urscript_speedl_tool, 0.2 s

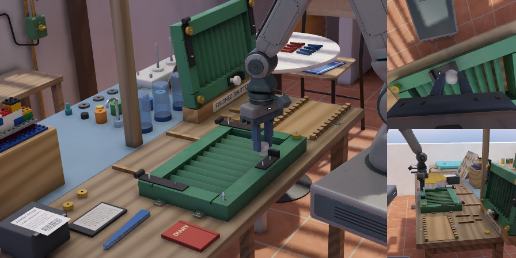R 137 720 1521, 0 100 0, -77 0 -64, 30. Base. Camera 1608, -2 40 92, 100 6 0

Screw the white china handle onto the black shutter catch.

speedl(in_tool([0.001, -0.001, 0.061, 0.00, 0.00, 0.00]), a=5)
rq_move(255)
set_base([0.000, 0.000, 0.00])
